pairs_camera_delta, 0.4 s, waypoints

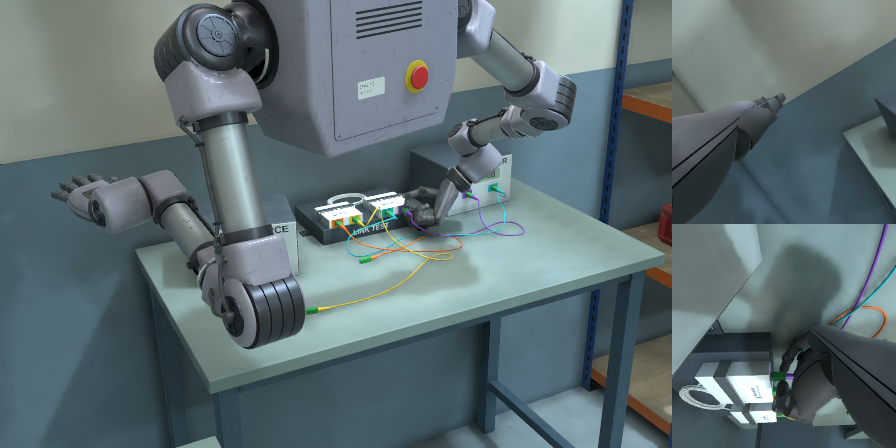R 159 -29 1895, -98 10 19, 12 99 9, 3, tips 16 33 109, 22 59 110, 5 43 75, -11 40 66, -27 38 59. L -410 5 1426, -19 59 79, 53 74 -42, 29, tips 56 -104 74, 30 -143 97, 5 -153 102, -20 -145 97, -44 -122 85. Base. Camera 789, -3 -92 -40

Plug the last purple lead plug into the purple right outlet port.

R: position x=+0 y=+2 z=+1 rotation rx=+0.0 ry=+0.1 rz=+0.1 grip=-3 thumb thumb_x=+1 thumb_y=+11 thumb_z=-6 index index_x=-1 index_y=-13 index_z=-6 middle middle_x=+0 middle_y=+0 middle_z=-2 ring ring_x=+0 ring_y=+1 ring_z=-1 little little_x=+0 little_y=+0 little_z=-1 | L: position x=+0 y=+0 z=+0 grip=-1 thumb thumb_x=-1 thumb_y=+0 thumb_z=+0 index index_x=+0 index_y=+0 index_z=+0 middle middle_x=+0 middle_y=+0 middle_z=+0 ring ring_x=+0 ring_y=+0 ring_z=+0
